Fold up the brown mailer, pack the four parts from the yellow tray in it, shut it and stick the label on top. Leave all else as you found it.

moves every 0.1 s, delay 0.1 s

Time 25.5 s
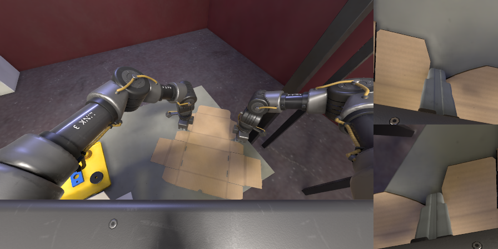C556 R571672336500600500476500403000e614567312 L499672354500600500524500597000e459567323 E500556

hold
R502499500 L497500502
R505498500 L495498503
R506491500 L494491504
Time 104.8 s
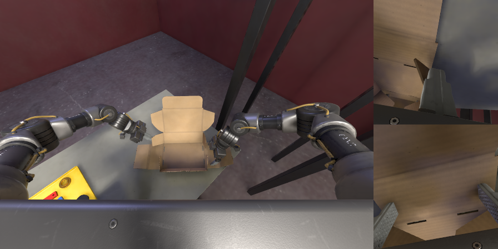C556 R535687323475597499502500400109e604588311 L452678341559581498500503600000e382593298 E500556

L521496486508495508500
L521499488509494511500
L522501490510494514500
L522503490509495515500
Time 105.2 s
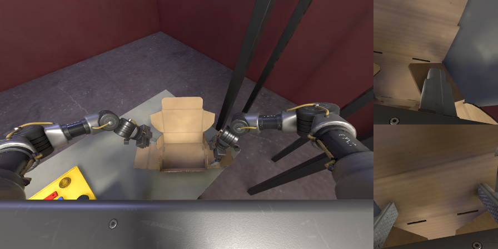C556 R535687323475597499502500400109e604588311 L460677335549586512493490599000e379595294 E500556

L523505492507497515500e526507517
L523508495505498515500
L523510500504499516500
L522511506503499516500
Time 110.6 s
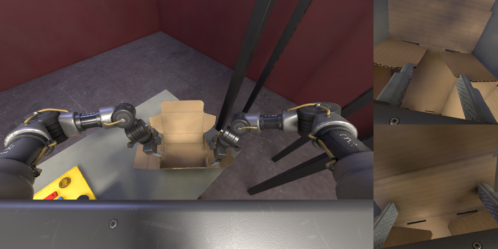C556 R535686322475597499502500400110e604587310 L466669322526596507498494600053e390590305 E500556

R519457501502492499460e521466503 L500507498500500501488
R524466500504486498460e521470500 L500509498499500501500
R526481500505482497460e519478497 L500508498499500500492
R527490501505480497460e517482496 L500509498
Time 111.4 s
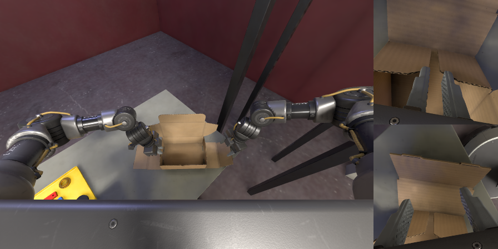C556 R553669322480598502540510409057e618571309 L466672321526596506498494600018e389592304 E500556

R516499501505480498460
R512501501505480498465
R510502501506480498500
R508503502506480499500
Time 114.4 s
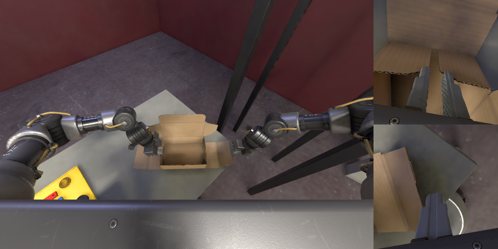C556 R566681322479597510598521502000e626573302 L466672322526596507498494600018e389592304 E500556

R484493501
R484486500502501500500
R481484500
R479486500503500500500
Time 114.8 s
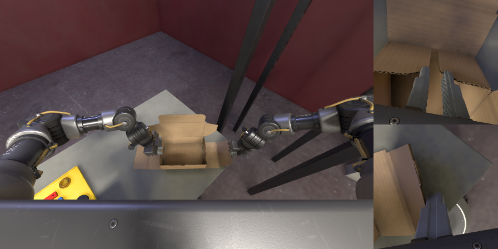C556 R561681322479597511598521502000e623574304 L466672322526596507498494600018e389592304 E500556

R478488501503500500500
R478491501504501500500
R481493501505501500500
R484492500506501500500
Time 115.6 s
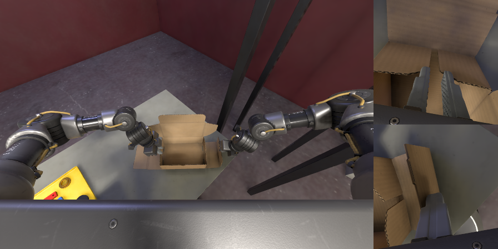C556 R547671322480595525598521501000e616573309 L466672321526596507498494600018e389592304 E500556

R486486500508501494540e467494521
R486488500506501493540e457491525
R485491501503500492540e451490526
R485494501501500492540e448491522
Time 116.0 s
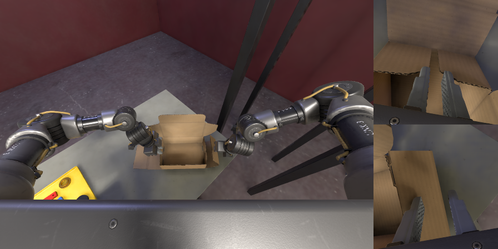C556 R542665322486592536599514502041e605571316 L466672321526596507498494600018e389592304 E500556

R484498501500500492535
R484501501500500492526
R481505501500500493500
R479509501500500495490
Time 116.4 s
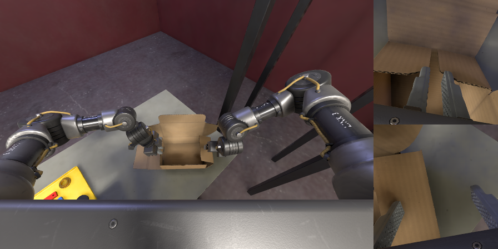C556 R536664322495593537600505502095e587569323 L466672322526596507498494600018e389592304 E500556

R477513501
R476515501500500499485
R479514501
R484511501500500499485
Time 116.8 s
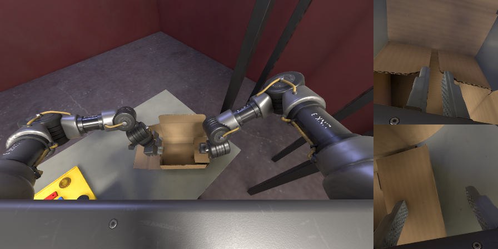C556 R527668322499593538600500502079e574573325 L466672322526596507498494600018e390592304 E500556

R488508501
R489507502500500500490
R491508503501500500500
R493509504501500500493
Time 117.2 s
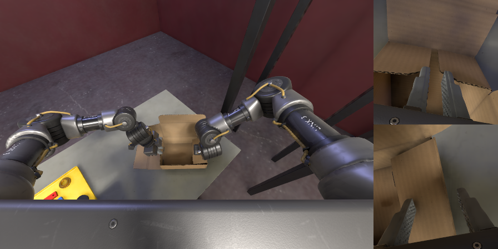C556 R522671322499593538600500502055e568576324 L466672322526596507498494600018e390592304 E500556

R497511505501500500500
R501512506502500500492
R503513506
R502514507502500500490
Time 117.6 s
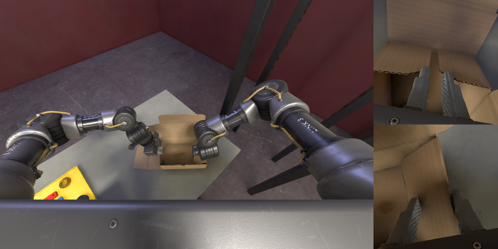C556 R521674323500592540600500502041e567579323 L466672322526596507498494600018e389592304 E500556

R504513507502500500500
R504511506502500501490
R505507504
R504505503500500500490
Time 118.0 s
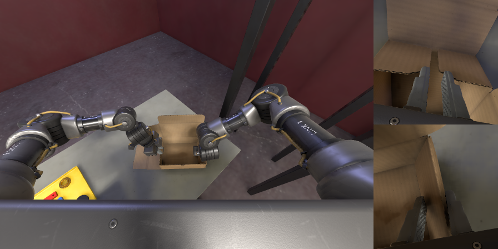C556 R522678325499591542600500502025e569581322 L466672322526596507498494600018e389592304 E500556

R505503503
R505502503500500500491
R506502503500500500491
R505502502500500499493
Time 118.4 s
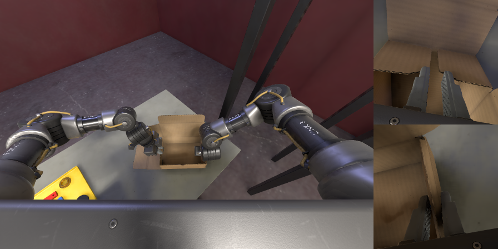C556 R524679325499591542600501502014e572581322 L466672322527596507498494600018e390592304 E500556

R504500502500500499493
R504497502500500499494
R503497502500500499495
R503498502500501499495
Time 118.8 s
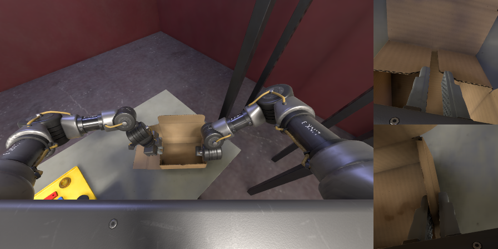C556 R524679325498591542600501502010e573581322 L466672322527596507498494600018e390592304 E500556

R502500501500501499495
Re497497502
hold
hold
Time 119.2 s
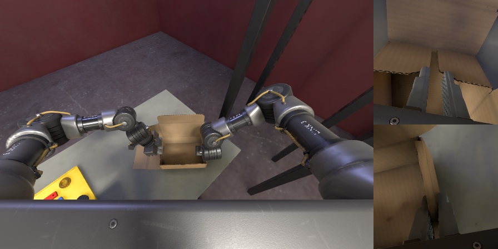C556 R525679325499591542600500502008e572581322 L466672322526596507498494600018e390592304 E500556

hold
hold
hold
hold
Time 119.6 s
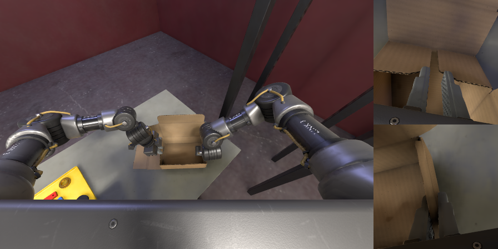C556 R525678325500591542600499502008e571580322 L466672322526596507498494600018e390592304 E500556

hold
R502505501500501501509
R502511501
R501516501
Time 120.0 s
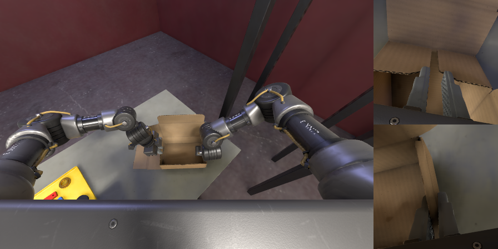C556 R525679325499591542600500502008e571580322 L466672322527596507498494600018e390592304 E500556

R501521501
R501521501
R500518502e503515493
R500517501e507516492
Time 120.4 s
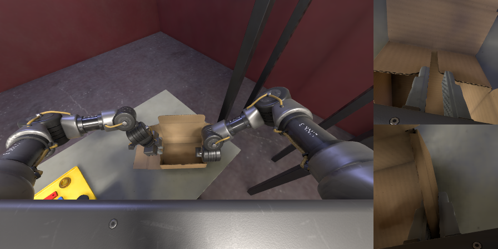C556 R525684326499590543600500502010e572584321 L466672322526596507498494600019e389592305 E500556

R500517501e507517492
R500517502e502515493
R500517502
R500517503
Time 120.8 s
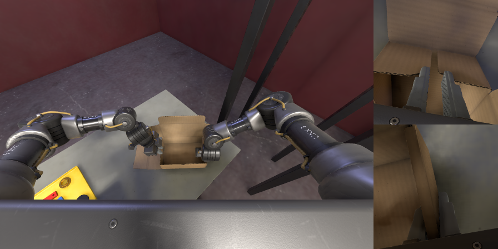C556 R525686326499592539600500502010e575587320 L466673322526596507498493600018e389592305 E500556

R500517503505500500500
hold
hold
hold
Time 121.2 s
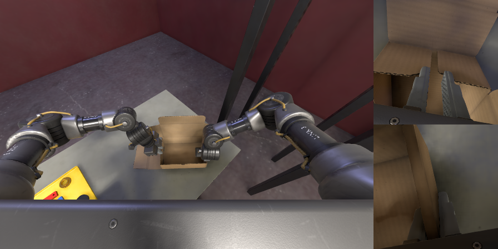C556 R525687325499593537600500502010e575587320 L466673322526596507498493600018e390592305 E500556

hold
hold
R500512504 L493491499499501502482
R500508505 L485479498499503503500
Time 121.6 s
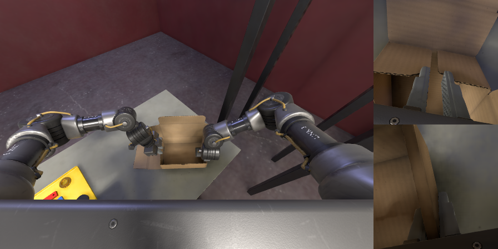C556 R525687325499593537600500502009e575587320 L466673322526596507498493600018e390592305 E500556

R500507505 L474478500499508507500
L465488500498514511500e493472510
L460497500498517514500e497472512
L460501501499517514500e498471512
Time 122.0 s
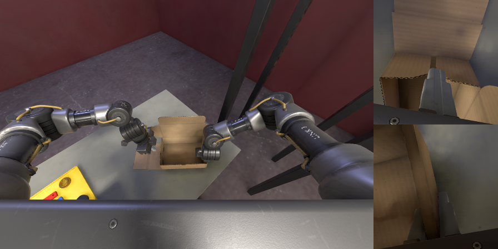C556 R525686325499593537600500502009e575587320 L458666321519598504508495600000e387585306 E500556

L464504501499518512500e499476510
L468505501499520509500e498483505
L474507501499521507500e496491501
L480508501500521504500
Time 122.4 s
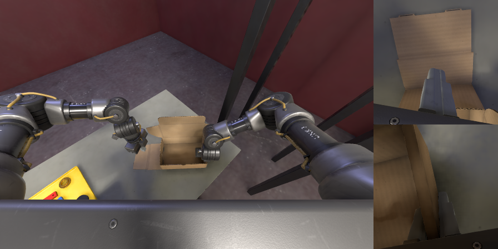C556 R525686325499593537600500503009e575587319 L443667320504600500533498595000e386575310 E500556

L485509501500521502500
L487510501500522501500
L489511501500522500500
L489511501500522500500
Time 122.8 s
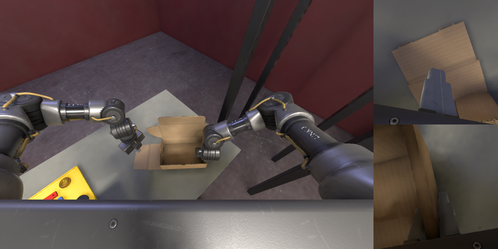C556 R525687325499593537600500503009e575587320 L437670320500600500558500581000e383575308 E500556

L489510501500521500500
L489510501500522500500
L489510501500522500500
L489510501500522500500
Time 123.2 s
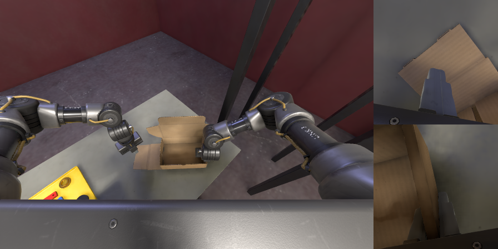C556 R525687325499593537600500503009e575587320 L432674320500600500579500561000e381576306 E500556

L489510501500521500500
L488510501500522500500
L489510501500522500500
L489510501500522500500
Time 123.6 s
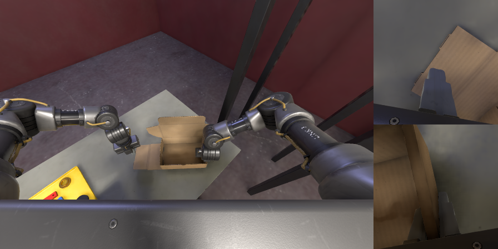C556 R525687325499593537600500503009e575587320 L428677320500600500593500536000e378576304 E500556

L489510501500521500500
L489510501500520500500
L493507501500514500500
hold
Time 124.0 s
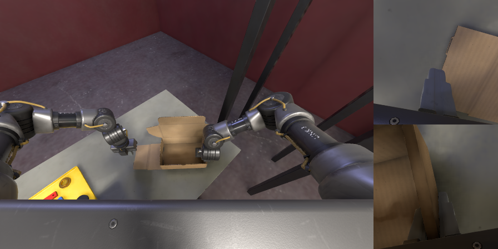C556 R525687325499593537600500503009e575587320 L424681320500600500600500508000e376577302 E500556

hold
hold
L501509499500499500500
L501518498500498500500
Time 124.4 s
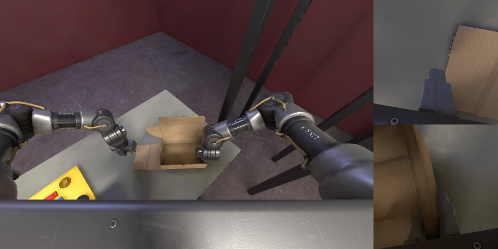C556 R525687325499593537600500503009e575587320 L423682320500600500600500502000e376577302 E500556

L501520498
L500514501
L500509501
L500507501
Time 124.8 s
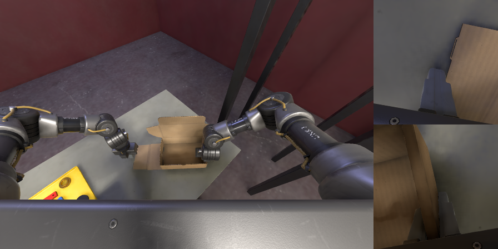C556 R525687325499593537600500503009e575587319 L423688319500600500600500504000e378581301 E500556

L503505501
L506502501
L508501501
L508500502
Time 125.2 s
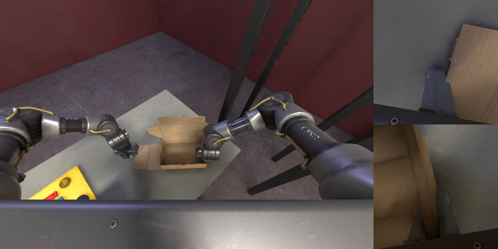C556 R525687325499593537600500503009e575587320 L424689319500600500600500504000e378582302 E500556

L505496502
L505491502500500499500
L506486501500500497500
L508484501500500495500
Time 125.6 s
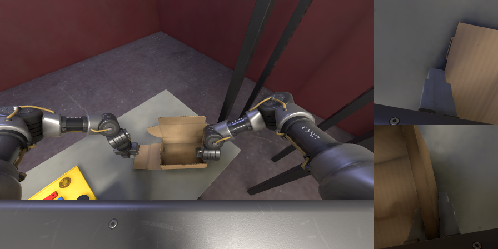C556 R525686325499593537600500503009e576587319 L425687319499600500600501504000e379581303 E500556

L510483501502500493500
L510483502503500492500
L509489502503500494500
hold
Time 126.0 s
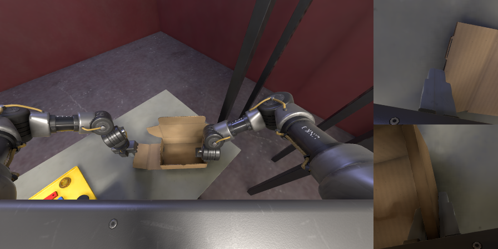C556 R525687325499593537600500503009e576587320 L427681319507600503600493504000e375578300 E500556

L505499501
hold
hold
hold
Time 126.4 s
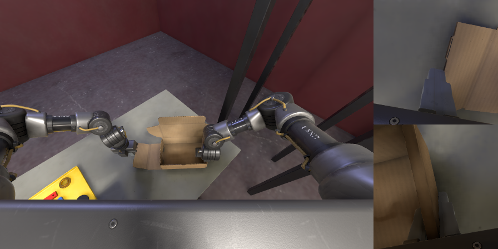C556 R525687325499593537600500503009e576587319 L427680319508600504600492503000e374577299 E500556

L508495502502500496500
L512490503504500493500
L515488503505499492500
R500507504 L517490502505499493500
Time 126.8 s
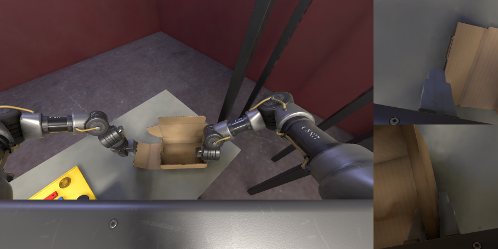C556 R525687325499593537600500502009e576587320 L429677320512599507599488503000e372577298 E500556

L519494502505499494500
L521498502505499494500
L522502502505499496500
L522503502505499498500
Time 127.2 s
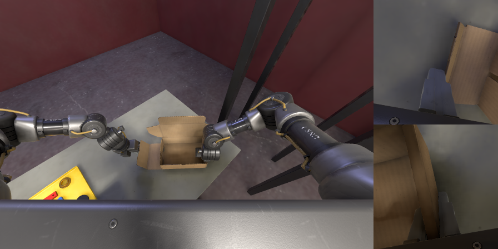C556 R525686325499593537600500502009e575587319 L435675320519597514598480504000e369577295 E500556

L520500501505499499500
L516495501506499500500
L515488502507499500500
L517483502509498500520e507497508
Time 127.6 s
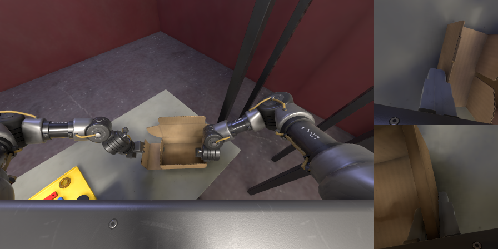C556 R525686325499593537600500502009e575587319 L442674320519596522598480503000e372580296 E500556

L517482502510498502500e511498512
L516483502510498504540
L515486502508499506528
L514488502506499507538
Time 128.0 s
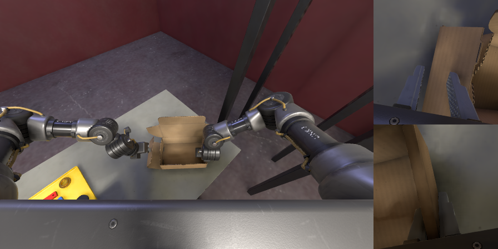C556 R525686325499593537600500503009e575587320 L448667320515593534598482503039e376580300 E500556

L515491502503500508500
L515494502500500508531
L516497503499500508500e555488534
L516501503499500508511e559484532
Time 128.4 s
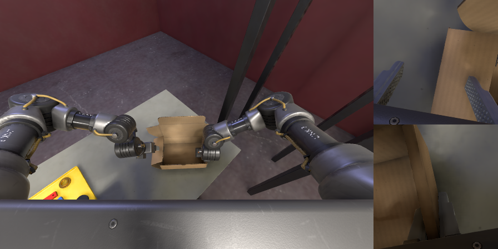C556 R525686325499593537600500503009e575587319 L453664320507592538600491503090e390578311 E500556

L518505503500500507500e559486527
L521509503500500505490e553491520
L523513502e542501511
L523515502499500502485
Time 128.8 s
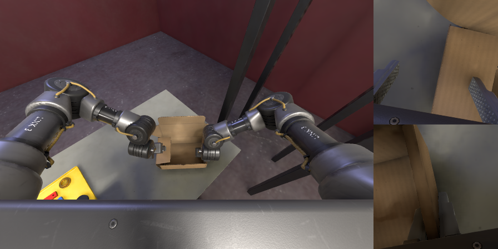C556 R525687325499593537600500503009e575587319 L461666321500593538600499503095e410574322 E500556

L520513502
L516510502500500500484
L513508503
L511508503501500500489
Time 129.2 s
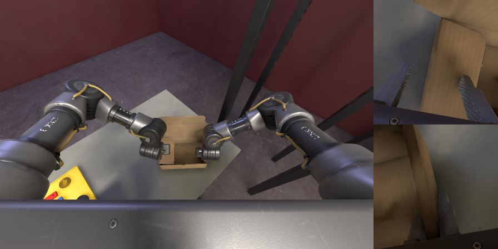C556 R525687325499593537600500503009e575587319 L468670321499593538600500503064e421577323 E500556

L509508504
L506509505501500501494
L503511506501500500500
L499512505502500500492
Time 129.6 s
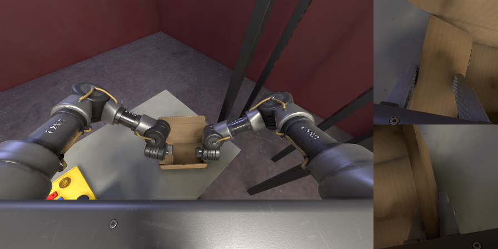C556 R525687325499593537600500503009e575587320 L471673322499592539600500503049e424579323 E500556

L496513506502500500500
L497513506502500500490
L496512507
L497511505501500499490
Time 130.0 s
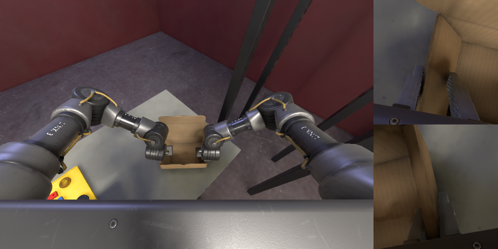C556 R525686325500593537600500502009e575587320 L470677324498591541600500503032e423582322 E500556

L496508504501500500500
L497505503501500500490
L495504503
L496503503500500500490
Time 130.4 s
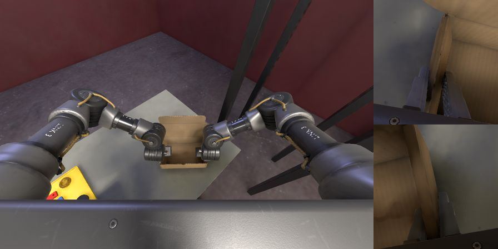C556 R525686325500593537600500502009e575587320 L468679325499591542600500503019e420583321 E500556

L495503503500499500491
L497503503500499500493
L497501503500500501494
L497498503500500501494
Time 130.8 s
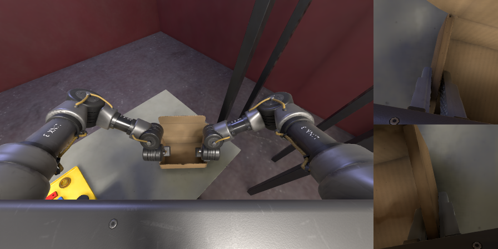C556 R525686325500593537600500502009e575587320 L467679325499591542600499503012e418583320 E500556

L498498503500500501494
L498498503500500501495
L498499503500500500495
L498500503500499500500
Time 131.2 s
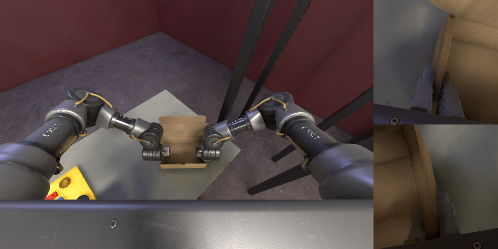C556 R525686325499593537600500502009e575587319 L467678324499591542600500503009e418583320 E500556

hold
hold
hold
hold
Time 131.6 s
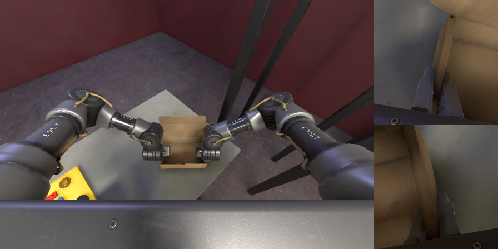C556 R525686325499593537600500502009e575587319 L466679324499591542600500503008e418583320 E500556

hold
hold
hold
hold
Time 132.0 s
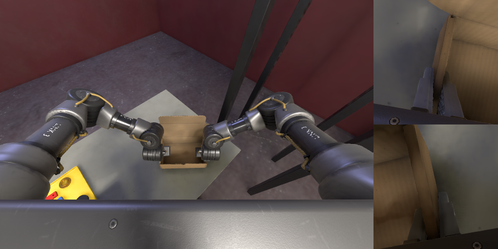C556 R525686325499593537600500502009e575587319 L466679324498591542600500503008e418583320 E500556

L499505502501499500509
L499512502
L499516502
L499520502
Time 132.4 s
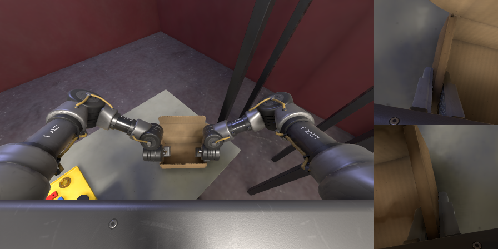C556 R525687325500593537600500501009e575587320 L467680325498590543600500503010e418584320 E500556

R501501502500501500500 L501501503
hold
hold
L500500501
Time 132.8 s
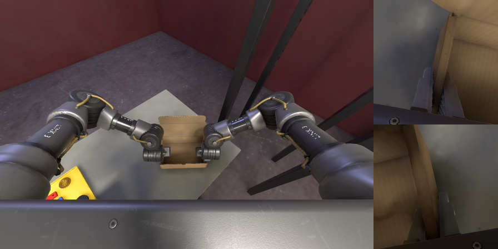C556 R525686324500593536600500502010e576586319 L467680324499590543600500503009e419584319 E500556

hold
L500501501
L500503502500500500500
L500505504
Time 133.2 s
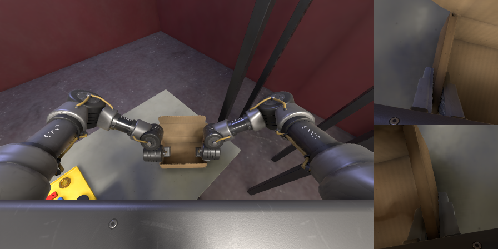C556 R525686325500593536600500502009e576587319 L467680325499590543600500503009e418584319 E500556

L500508504500500500500
L500511503
L500513501
L499514500
